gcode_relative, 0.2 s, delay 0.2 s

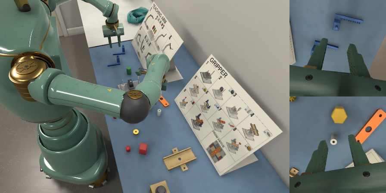R 498 -193 103, -1 0 -100, 50 87 0, 39. L 407 235 125, 0 1 -100, -100 9 0, 38. Base. Camera 260 -754 847, 20 61 -77, 95 -31 0

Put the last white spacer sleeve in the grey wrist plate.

T1 G91 G1 X-0.3 Y-1.5 Z-2.3
